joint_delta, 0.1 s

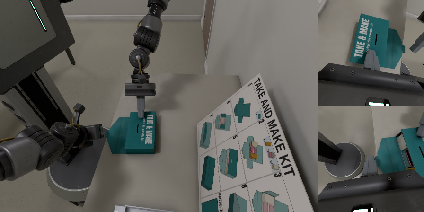R joints 85 31 -126 121 -17 -6 -135, 355 -45 812, -13 66 -74, 89 41 21, 0. L joints 88 35 -122 119 -16 -22 -92, 474 72 833, 27 -61 -75, -91 -41 0, 0. Torso joints 706. Camera 766 -302 1397, -33 58 -74, 90 44 -5

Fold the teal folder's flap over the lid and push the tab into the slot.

R445544504533573405346514 L495495498493498503501500
